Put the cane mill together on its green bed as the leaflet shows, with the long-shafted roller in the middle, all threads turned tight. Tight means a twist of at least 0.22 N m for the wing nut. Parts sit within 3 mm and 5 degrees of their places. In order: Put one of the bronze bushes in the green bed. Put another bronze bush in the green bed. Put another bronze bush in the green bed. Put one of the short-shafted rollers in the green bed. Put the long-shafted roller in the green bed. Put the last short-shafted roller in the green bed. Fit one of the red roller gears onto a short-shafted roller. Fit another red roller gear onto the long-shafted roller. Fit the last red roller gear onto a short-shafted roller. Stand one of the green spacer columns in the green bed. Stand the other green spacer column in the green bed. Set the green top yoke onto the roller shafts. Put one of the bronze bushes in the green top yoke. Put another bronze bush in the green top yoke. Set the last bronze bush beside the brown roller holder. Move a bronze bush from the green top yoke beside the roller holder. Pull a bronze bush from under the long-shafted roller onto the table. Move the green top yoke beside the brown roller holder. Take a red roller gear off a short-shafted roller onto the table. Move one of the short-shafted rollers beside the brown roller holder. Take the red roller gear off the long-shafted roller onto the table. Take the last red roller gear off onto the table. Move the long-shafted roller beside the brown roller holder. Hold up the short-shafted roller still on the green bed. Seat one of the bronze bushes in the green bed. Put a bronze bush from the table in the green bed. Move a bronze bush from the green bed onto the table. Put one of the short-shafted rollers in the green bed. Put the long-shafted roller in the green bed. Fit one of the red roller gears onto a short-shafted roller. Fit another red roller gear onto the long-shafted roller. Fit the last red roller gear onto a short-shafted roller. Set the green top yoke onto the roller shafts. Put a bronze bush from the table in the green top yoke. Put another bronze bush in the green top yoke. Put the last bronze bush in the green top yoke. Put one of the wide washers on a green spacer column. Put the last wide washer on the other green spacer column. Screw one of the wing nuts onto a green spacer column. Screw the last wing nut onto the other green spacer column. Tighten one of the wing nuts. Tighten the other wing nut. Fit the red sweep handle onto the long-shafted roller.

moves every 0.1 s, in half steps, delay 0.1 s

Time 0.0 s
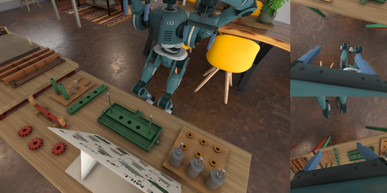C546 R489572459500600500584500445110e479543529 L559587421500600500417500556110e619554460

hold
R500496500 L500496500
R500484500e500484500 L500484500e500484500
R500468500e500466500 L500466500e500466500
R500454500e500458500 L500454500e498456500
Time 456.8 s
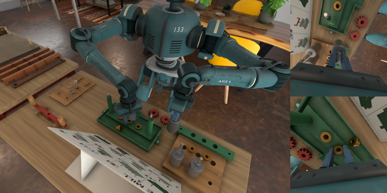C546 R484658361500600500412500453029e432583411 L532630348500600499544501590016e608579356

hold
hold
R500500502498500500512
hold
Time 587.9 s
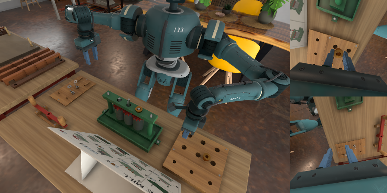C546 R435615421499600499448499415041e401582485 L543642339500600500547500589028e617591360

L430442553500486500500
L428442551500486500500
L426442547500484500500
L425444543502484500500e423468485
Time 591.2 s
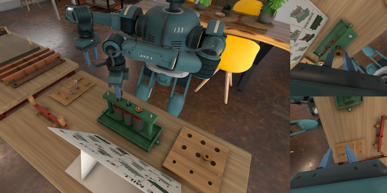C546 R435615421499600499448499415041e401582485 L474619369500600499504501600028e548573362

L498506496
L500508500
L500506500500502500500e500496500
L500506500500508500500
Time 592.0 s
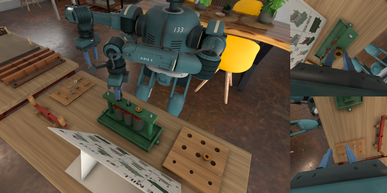C546 R435615421499600499448499415041e401582485 L473622369499600499514501599028e549574361

L500508500500526500500
L500508500500528500500
L500508500498528500500
L500506500498526500500
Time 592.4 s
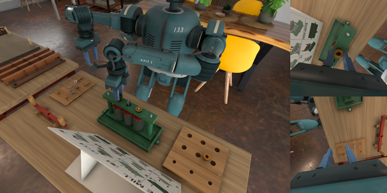C546 R435615421499600499448499415041e401582485 L473623369499600499534501594028e549576361

L500506500500524498500
L500506500500524498500
L500506500500518500500
L500506500
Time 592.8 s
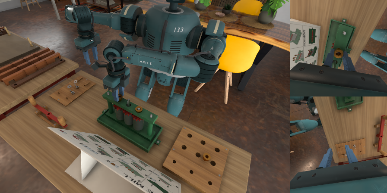C546 R435615421499600499448499415041e401582485 L473625369500600499551501586028e548577361

L500508500
L500508500
L500508500
L500508500e502496500
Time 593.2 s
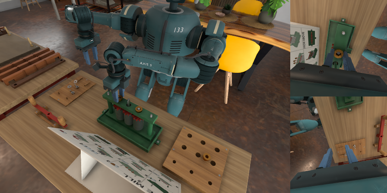C546 R435615421499600499448499415041e401582485 L473626369499600499554501584028e548578361

L500506500
L500504500
hold
L500502500
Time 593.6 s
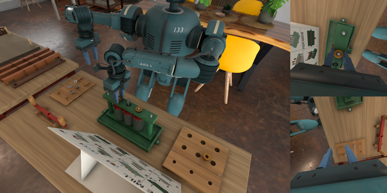C546 R435615421499600499448499415041e401582485 L473628369499600499554501584028e549578361

hold
hold
L500502500500500500513
hold
L500500500
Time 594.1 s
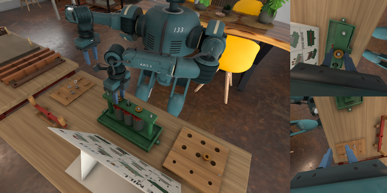C546 R435615421499600499448499415041e401582485 L473628369499600499554501584038e549578361

hold
L500492500500500500503
L500482500
L502470498
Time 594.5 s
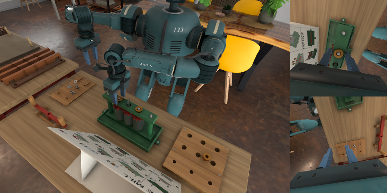C546 R435615421499600499448499415041e401582485 L473627369499600499554501584044e549578361

L504460498
L508458496
L514462494
L520466489
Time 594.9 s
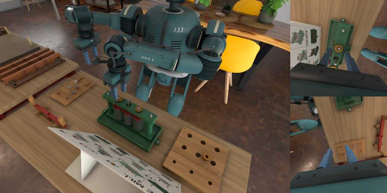C546 R435615421499600499448499415041e401582485 L474619368499600499554501584044e549574361

L524472487
L529478485
L535484483
L539490479
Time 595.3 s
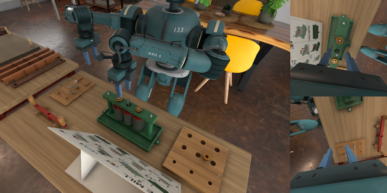C546 R435615421499600499448499415041e401582485 L480613365499600499554501584044e554571359

L543496476e544494486
L549502474
L553506472
L557512468
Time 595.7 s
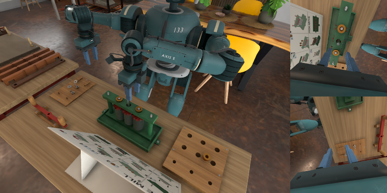C546 R435615421499600499448499415041e401582485 L490613360499600499554501584044e563571356

L563518466
L569524464
L575528461e574516491
L581532457e582514497
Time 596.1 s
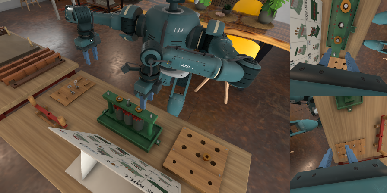C546 R435615421499600499448499415041e401582485 L504617352499600499554501584044e577574353

L583536457
L586542455
L584544455
L584546455
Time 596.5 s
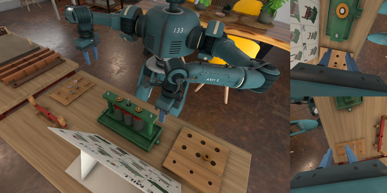C546 R435615421499600499448499415041e401582485 L523625342499600499554501584044e595579353

L585546457
L585546457e569518522
L584546455e563514524
L582548455e557514522
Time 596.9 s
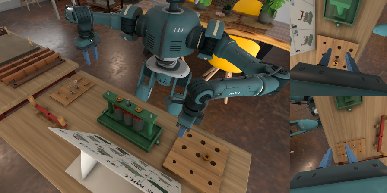C546 R435615421499600499448499415041e401582485 L541635333499600499554501584044e611584357

L582550455498500498500
L579548459
L573544461
L561538468
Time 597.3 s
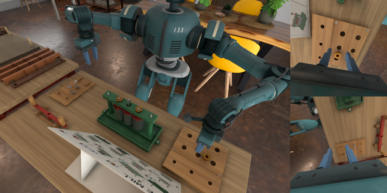C546 R435615421499600499448499415041e401582485 L558646324500600499554501584044e622588362

L543528478
L524518487
L512514494
hold
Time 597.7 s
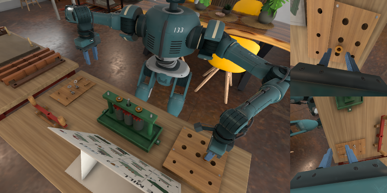C546 R435615421499600499448499415041e401582485 L566651319500600499554501584044e627590365

L502502500
L500500500
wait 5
L498512500
L498526502
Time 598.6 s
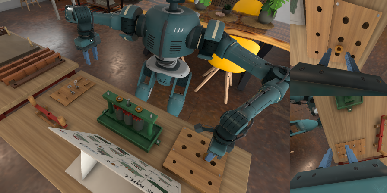C546 R435615421499600499448499415041e401582485 L567652319500600499554501584044e627591365

L500532502
L500530502
L500522500500500502500
L500514500
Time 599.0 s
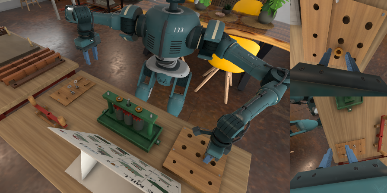C546 R435615421499600499448499415041e401582485 L567658319500600499554501584044e626593365

hold
hold
L500500500500500500460
L500500500500500500460
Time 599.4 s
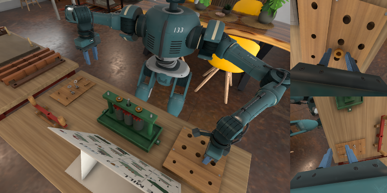C546 R435615421499600499448499415041e401582485 L567660319499600499554501584044e626593365

L500500500500500500460
L500500500500500500466
hold
hold
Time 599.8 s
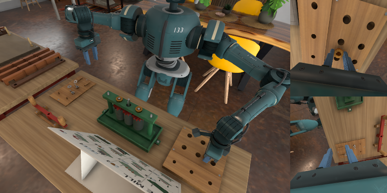C546 R435615421499600499448499415041e401582485 L567660319499600499554501584028e626593365

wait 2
L500488500
L500474502
L498466502
L494466506500502500500e502482500
L485466517500504500500
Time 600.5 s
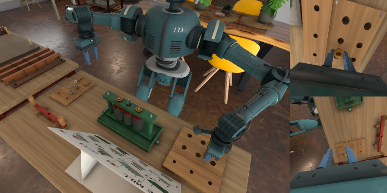C546 R435615421499600499448499415041e401582485 L566655320499600499554501584028e627592366

L473464531500508498500
L457458542500510500500
L444454550502514500500
L434450554502514500500
